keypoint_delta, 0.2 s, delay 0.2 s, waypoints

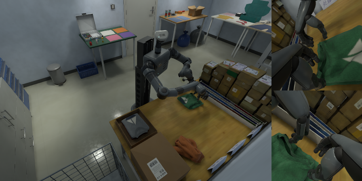R 660 1034 991, 0 100 1, 85 0 53, 48, tips 17 15 123, 26 79 124, 6 79 124, -15 79 121. L 605 1036 1100, 0 100 0, -76 0 65, 47, tips 17 -15 124, 26 -78 124, 6 -79 125, -15 -79 121. Base. Camera 1103, 0 68 73, 100 0 0

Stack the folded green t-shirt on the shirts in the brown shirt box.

R499533501497500498504500504t500500500i500499500m500499500r500500500 L498533496493499498508500503t500499500i500500500m500500500r500501500 B500500500
